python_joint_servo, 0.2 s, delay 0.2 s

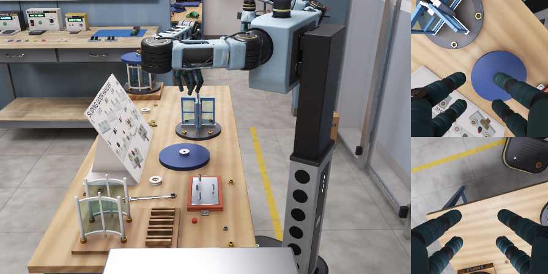R joints 100 92 -80 116 -81 106 100, 366 -410 321, 2 2 -100, -26 96 1, 40, tips 19 -28 131, 19 28 131, -19 28 131, -19 -29 131. L joints 93 53 -88 133 -86 90 -118, 345 137 244, 2 -2 -100, -95 31 -3, 30, tips 19 23 131, 19 -23 131, -19 -23 131, -19 23 131. Torso joints 811. Base. Camera -458 1372 755, 46 -77 -44, -86 -51 -1
right.servo_j([1.745, 1.608, -1.404, 2.028, -1.415, 1.854, 1.748])
right.gripper.move(0.040)
right.move_thumb(0.019, -0.028, 0.131)
right.move_index(0.019, 0.028, 0.131)
right.move_middle(-0.019, 0.028, 0.131)
right.move_ring(-0.019, -0.029, 0.131)
left.servo_j([1.632, 0.927, -1.536, 2.321, -1.506, 1.578, -2.066])
left.gripper.move(0.030)
left.move_thumb(0.019, 0.023, 0.131)
left.move_index(0.019, -0.023, 0.131)
left.move_middle(-0.019, -0.023, 0.131)
left.move_ring(-0.019, 0.023, 0.131)
torso.move(0.811)
base.move(0.000, 0.000, 0.000)

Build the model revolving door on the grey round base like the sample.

right.servo_j([1.744, 1.606, -1.404, 2.028, -1.417, 1.854, 1.749])
right.move_index(0.019, 0.029, 0.131)
right.move_middle(-0.019, 0.029, 0.131)
left.servo_j([1.592, 1.408, -1.536, 2.433, -1.546, 1.587, -1.898])
left.move_thumb(0.019, 0.024, 0.131)
left.move_index(0.019, -0.024, 0.131)
left.move_middle(-0.019, -0.024, 0.131)
